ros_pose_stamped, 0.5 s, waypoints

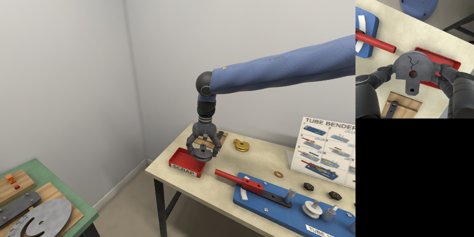R 690 40 130, -1 -1 -100, -7 100 -1, 83, tips 0 -60 176, 15 46 176, -15 45 174. Base. Camera 146 21 585, 86 23 -44, 26 -97 0
pose: {position: {x: 0.6899, y: 0.0399, z: 0.1303}, orientation: {x: 0.034, y: -0.999, z: 0.004, w: 0.005}}
gripper: {position: 0.0829}
thumb: {thumb_x: 0.0000, thumb_y: -0.0599, thumb_z: 0.1764}
index: {index_x: 0.0152, index_y: 0.0459, index_z: 0.1756}
middle: {middle_x: -0.0152, middle_y: 0.0451, middle_z: 0.1743}
base: {forward: 0.0000, left: 0.0000, turn_left: 0.000}

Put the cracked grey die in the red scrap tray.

pose: {position: {x: 0.7145, y: 0.1182, z: 0.0817}, orientation: {x: -0.102, y: -0.995, z: 0.001, w: 0.000}}
gripper: {position: 0.0684}
thumb: {thumb_x: 0.0000, thumb_y: -0.0309, thumb_z: 0.1736}
index: {index_x: 0.0152, index_y: 0.0240, index_z: 0.1715}
middle: {middle_x: -0.0152, middle_y: 0.0201, middle_z: 0.1676}
